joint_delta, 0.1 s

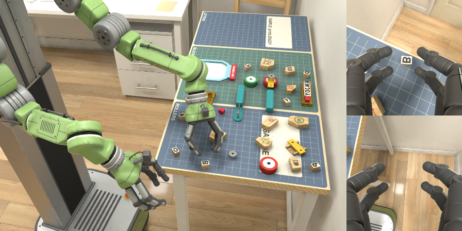R joints 17 -21 25 101 44 -86 84, 512 -246 133, 60 14 -79, 23 -97 0, 57, tips 18 -37 146, 18 36 147, -18 36 147, -18 -36 147. L joints -11 -4 43 45 52 -71 51, 579 -15 71, 32 -54 -78, -86 -51 0, 37, tips 18 27 147, 18 -27 147, -18 -26 146, -18 26 147. Torso joints 843. Base. Camera 776 -738 916, -28 68 -68, 94 33 -6

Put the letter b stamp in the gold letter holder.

R500499500501500500500501t500499500i500500500m500500500r500500500 L481538481473502505490499t500500500i500500500m500500500r500500500
